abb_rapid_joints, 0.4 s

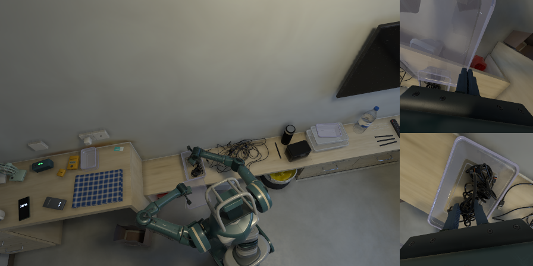R joints 63 10 -60 64 54 -87 23, 585 -46 107, 14 12 -98, 36 -93 -6, 30. L joints 114 43 -120 128 -92 66 68, 375 146 192, 14 -4 -99, 24 97 0, 1. Torso joints 118. Base. Camera -224 236 1998, 46 -21 -86, -51 -86 -7
T_ROB_R: MoveAbsJ [63.0,10.0,-60.1,63.6,54.2,-87.4,23.1], vmax, fine, tool0;
T_ROB_R: g_MoveTo 30.2;
T_ROB_L: MoveAbsJ [113.9,42.9,-119.7,127.7,-92.0,66.0,68.2], vmax, fine, tool0;
T_ROB_L: g_MoveTo 1.3;
Set_torso [117.6];
Set_base [0.0,0.0,0.0];

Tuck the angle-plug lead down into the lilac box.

T_ROB_R: MoveAbsJ [64.6,5.6,-58.4,56.3,50.1,-85.7,35.7], vmax, fine, tool0;
T_ROB_L: g_MoveTo 0.3;
Set_base [0.1,0.0,0.0];
